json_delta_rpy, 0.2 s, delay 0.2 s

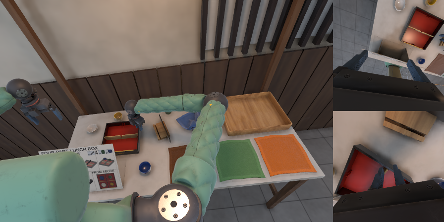R 756 -84 900, 0 0 -100, -75 -67 0, 26. L 655 322 1230, 0 0 -100, 0 -100 0, 110. Base. Camera -28 -251 1878, 67 -3 -74, -16 -98 -10

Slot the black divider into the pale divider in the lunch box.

{"right": {"position": {"x": -1.6, "y": -21.8, "z": 0.4}, "rotation": {"roll": 0.0, "pitch": 0.0, "yaw": 7.4}}}
